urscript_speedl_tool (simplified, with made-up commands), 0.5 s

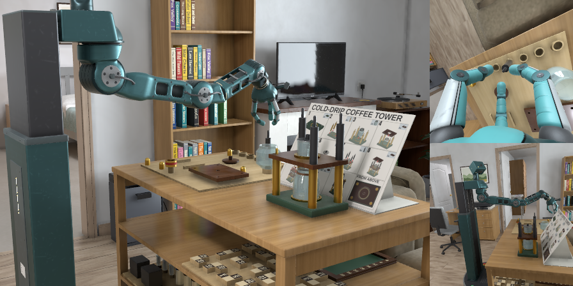R 206 274 2020, 20 94 26, -34 32 -88, 34, tips 0 -26 153, 22 13 153, -22 12 152. Base. Camera 1273, 0 18 98, 100 1 0

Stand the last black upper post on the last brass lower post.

speedl(in_tool([-0.006, -0.003, 0.008, 0.00, 0.00, -0.01]), a=5)
rq_move(196)
set_thumb([0.000, 0.000, 0.000])
set_index([0.000, 0.000, 0.000])
set_middle([0.000, 0.000, 0.000])
set_base([0.000, 0.000, 0.000])
